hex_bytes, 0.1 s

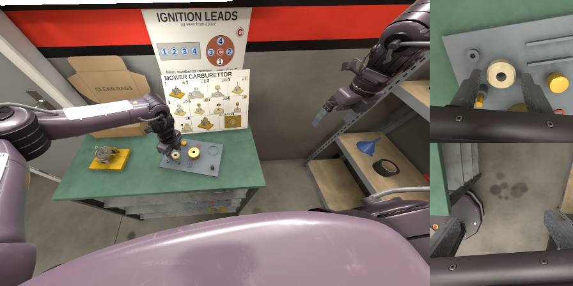R 403 360 343, 0 100 0, 98 0 18, 110. L -191 590 349, 0 100 0, 41 0 91, 52. Base. Camera 627, 0 82 57, 100 0 0

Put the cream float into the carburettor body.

8008008008008008000007FF80483080080080085F800800800
